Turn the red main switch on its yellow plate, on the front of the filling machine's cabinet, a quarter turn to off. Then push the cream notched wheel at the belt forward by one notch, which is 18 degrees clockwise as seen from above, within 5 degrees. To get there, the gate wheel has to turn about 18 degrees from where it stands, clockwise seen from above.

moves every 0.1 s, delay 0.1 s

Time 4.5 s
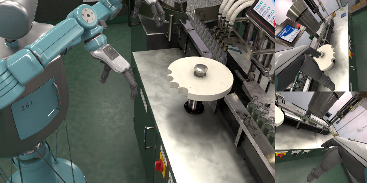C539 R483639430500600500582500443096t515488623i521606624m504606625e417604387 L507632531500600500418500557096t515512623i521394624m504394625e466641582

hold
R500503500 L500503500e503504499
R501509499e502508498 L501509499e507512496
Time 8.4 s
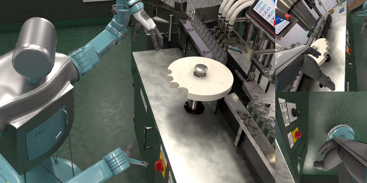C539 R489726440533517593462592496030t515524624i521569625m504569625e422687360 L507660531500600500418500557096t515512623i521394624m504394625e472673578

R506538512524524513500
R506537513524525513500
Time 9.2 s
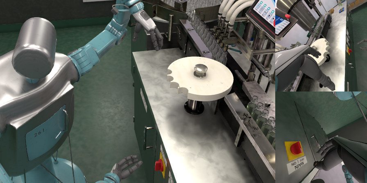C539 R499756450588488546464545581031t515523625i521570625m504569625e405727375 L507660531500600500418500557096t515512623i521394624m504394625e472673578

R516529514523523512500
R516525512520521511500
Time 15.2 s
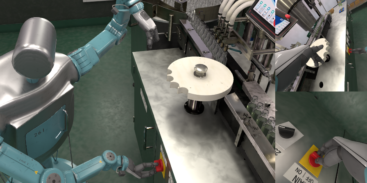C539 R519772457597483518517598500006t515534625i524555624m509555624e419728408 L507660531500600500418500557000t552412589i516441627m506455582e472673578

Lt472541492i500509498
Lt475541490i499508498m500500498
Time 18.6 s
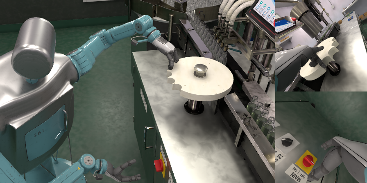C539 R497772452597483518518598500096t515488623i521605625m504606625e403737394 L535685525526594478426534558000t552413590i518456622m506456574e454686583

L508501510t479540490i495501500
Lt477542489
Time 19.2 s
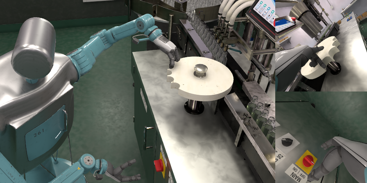C539 R497772452597483518518598500096t515488623i521605625m504606625e403737394 L535685526526594478427534559000t553413590i518456622m506456574e454686582

Lt479540490i497503499
Lt479540490i497502499
Lt477542489i498503499
L504501504t479540490i497510495
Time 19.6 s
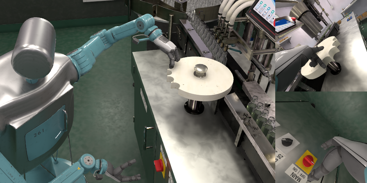C539 R497772452597483518518598500096t515488623i521605625m504606625e403737394 L535685526526594478427534559000t553413590i518457622m506456574e454686582

L500501498t479540490
L493497494t477541489i496510495
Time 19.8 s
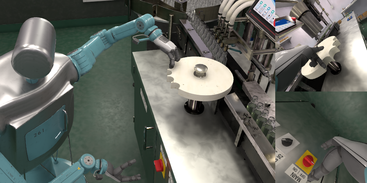C539 R497772452597483518518598500096t515488623i521605625m504606625e403737394 L536685526527594479426534558000t554414590i522458623m506456574e454686582

L483484494500499500500t477539490i493501499
L477472502500498500500t476539491i491494501e498497501
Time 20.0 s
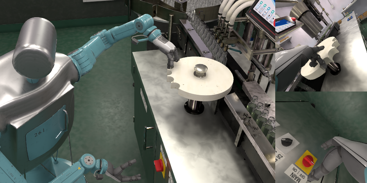C539 R497772452597483518518598500096t515488623i521605625m504606625e403737394 L534684525527594479426534558000t555414590i522461621m506456574e454687583

L473465510500498500500t475541489i491495501e497495502
L471463514500498500500t477541489i494497500
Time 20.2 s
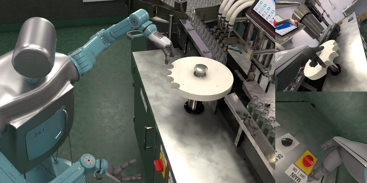C539 R497772452597483518518598500096t515488623i521605625m504606625e403737394 L529677526527594479425534557000t553413590i517452624m506456574e454686583

L472466514500498500500t479540490
L476472512500498501500t479540490
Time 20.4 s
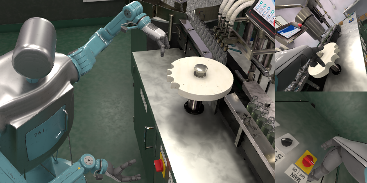C539 R497772452597483518518598500096t515488623i521605625m504606625e403737394 L521667530528594480424535555000t552413590i516448625m506456574e454685583

L482480509t479540490i495503499
L488487506t479541489
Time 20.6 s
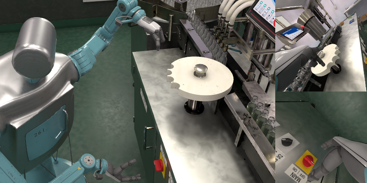C539 R497772452597483518518598500096t515488623i521605625m504606625e403737394 L517664531528594480424534554000t552413590i516447625m506456574e454685583

L494494503500500500500t479540490
Lt478542489
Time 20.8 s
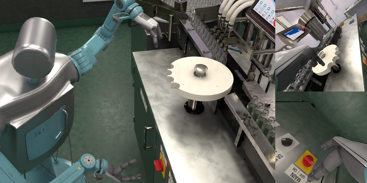C539 R497772452597483518518598500096t515488623i521605625m504606625e403737394 L515661533528594480423534554000t552413590i516445627m506456574e455684583

Lt479541490
Lt479540490
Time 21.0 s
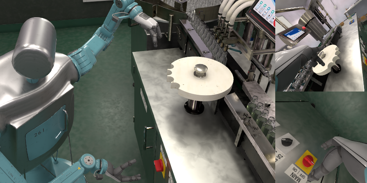C539 R497772452597483518518598500096t515488623i521605625m504606625e403737394 L515661533528594480423535554000t552413590i516445626m506456574e455684583

Lt478542489i496506498
Lt478542489
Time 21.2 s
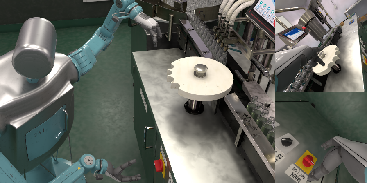C539 R497772452597483518518598500096t515488623i521605625m504606625e403737394 L515661533528594480423534554000t552413590i516445626m506456574e455684583

Lt479540490
Lt479540490i496505498
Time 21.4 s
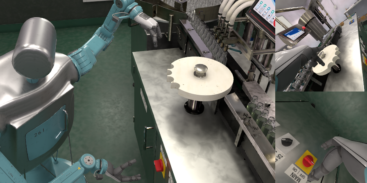C539 R497772452597483518518598500096t515488623i521605625m504606625e403737394 L515661533528594480423534554000t552413590i516445626m506456574e455684583

Lt478542489
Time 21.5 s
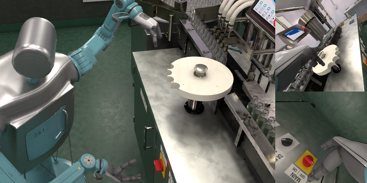C539 R497772452597483518518598500096t515488623i521605625m504606625e403737394 L515661533528594480423534554000t552413590i516445626m506456574e455684583

Lt479541490i496505498
Lt479541490
Lt478542489i496506498
Lt479541490
Lt479541490
Lt478542489i496505498
Lt478542489
Lt479541489i496505498
Lt479541490i496506498
Lt478543489
Lt479541490
Lt479541489i496505498
Lt478542489i496505498
Lt479541490i496505498
Lt479541489i496506498
Lt478542489
Lt478543489
Lt478542489i496505498
Lt479541490i496505498
Lt479541489i496506498
Lt479541490
Lt479541489
Lt479541490i496505498
Lt478542489i496505498
Lt479541490i496505498
Lt479541490i496506498
Lt478543489
Lt478542489
Lt479541490i496505498
Lt479541490i496505498
Lt478543489i496506498
Lt479541490
Lt479541490
Lt478543489i496505498
Lt479541490i496505498
Lt479541489i496506498
Lt478543489
Lt478543489
Lt479541489i496505498
Lt479541490i496505498
Lt478543489i496506498
Lt479541490
Lt479542489
Lt478542489i496506498
Lt479541490
Lt479541489
Lt478543489i496506498
Lt478543489
Lt478542489
Lt479541490
Lt479541489
Lt479541490i496506498
Lt479541489
Lt479541490
Lt478543489i496506498
Lt479541490
Lt479541490
Lt478543489
Lt478542489
Lt479541490i496506498
Lt479541490
Lt478543489
Lt479541490i496506498
Lt479541490
Lt478543489
Lt479541490
Lt479541489
Lt478543489i496506498
Lt478543489
Lt479541489
Lt479541490i496506498
Lt478543489
Lt479541490
Lt479541489
Lt478542489
Lt479541490i496506498
Lt479541489i496506498
Lt478543489
Lt478543489i496506498
Lt478543489
Lt479541490
Lt479541489
Lt479541490
Lt479541489i496506498
Lt479541490i496506498
Lt478543489
Lt479541490i496506498
Lt479541490
Lt478543489
Lt478542489
Lt479541490
Lt479541490i496506498
Lt478543489i496507498
Lt479541490
Lt479541490i496506498
Lt478543489i496506498
Lt479541490
Lt479541489i496506498
Lt478543489
Lt478543489
Lt479541489
Lt479541490
Lt478543489i496506498
Lt479541490i496506498
Lt479542489
Lt478542489i496506498
Lt479541490
Lt479541489
Lt478543489
Lt478543489i496506498
Lt478543489i496506498
Lt479541490
Lt479541489
Lt479541490
Lt479541489
Lt479541490i496506498
Lt478543489i496506498
Lt479541490
Lt479541490i496506498
Lt478543489
Lt478542489
Lt479541490
Lt479541490
Lt478543489i496506498
Lt479541490i496507498
Lt479541490
Lt478543489i496506498
Lt479541490i496506498
Lt479541489
Lt478543489i496506498
Lt478543489
Lt479541489
Lt479541490
Lt478543489
Lt479541490i496506498
Lt479542489i496507498
Lt478543489
Lt479541490i496506498
Lt479541489i496506498
Lt478543489
Lt478543489i496506498
Lt478543489
Lt479541490
Lt479541489
Lt479541490i496506498
Lt479542489i496507498
Lt479541490
Lt478543489i496506498
Lt479541490i496506498
Lt479541490
Lt478543489i496506498
Lt478543489i496506498
Lt479541490i496506498
Lt479541490
Lt478543489
Lt479541490
Lt479541490
Lt478543489i496506498
Lt479541490i496506498
Lt479541489
done
